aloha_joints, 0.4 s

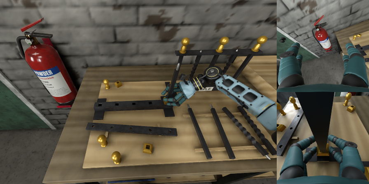R joints 56 50 -61 76 -58 72 -169, 530 -161 80, -2 81 -58, 100 1 -2, 23, tips 19 -20 131, 19 20 131, -19 22 131, -19 -22 132. L joints -3 78 67 119 -96 97 -95, 395 458 461, 86 6 -51, -14 -93 -35, 112, tips 19 66 131, 19 -66 131, -19 -66 131, -19 66 131. Torso joints 759. Base. Head -3 46. Camera 133 -3 546, 69 -3 -72, -4 -100 0
[-0.046, 1.367, 1.165, 2.070, -1.679, 1.701, -1.650, 1.00, 0.019, 0.066, 0.131, 0.019, -0.066, 0.131, -0.019, -0.066, 0.131, -0.019, 0.066, 0.131, 0.982, 0.866, -1.066, 1.333, -1.007, 1.249, -2.951, 0.21, 0.019, -0.020, 0.131, 0.019, 0.020, 0.131, -0.019, 0.022, 0.131, -0.019, -0.022, 0.132, 0.759, 0.000, 0.000, 0.000, -0.044, 0.807]

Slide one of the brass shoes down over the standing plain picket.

[-0.047, 1.367, 1.165, 2.069, -1.679, 1.700, -1.650, 1.00, 0.019, 0.066, 0.131, 0.019, -0.066, 0.131, -0.019, -0.066, 0.131, -0.019, 0.066, 0.131, 0.981, 0.864, -1.067, 1.329, -1.007, 1.249, -2.953, 0.34, 0.019, -0.030, 0.131, 0.019, 0.030, 0.131, -0.019, 0.000, 0.120, -0.019, -0.001, 0.120, 0.759, 0.000, 0.000, 0.000, -0.044, 0.807]
